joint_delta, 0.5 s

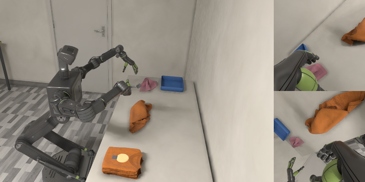R joints 112 46 -95 101 -40 48 -51, 470 -3 1083, 0 100 9, 16 9 -98, 50, tips 15 14 124, 21 79 125, 4 80 125, -13 80 122, -28 82 109. L joints 71 76 -37 96 86 -88 4, 465 429 994, 0 0 -100, -97 23 0, 96, tips 15 12 123, 21 -106 124, 4 -106 125, -13 -107 122, -28 -104 102. Torso joints 279. Base. Camera 519 -1486 1827, 1 88 -47, 100 1 4

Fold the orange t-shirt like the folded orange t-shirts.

R433524531487808260897501t500500500i500500500r500499499l500500500 L500500500499500500500500
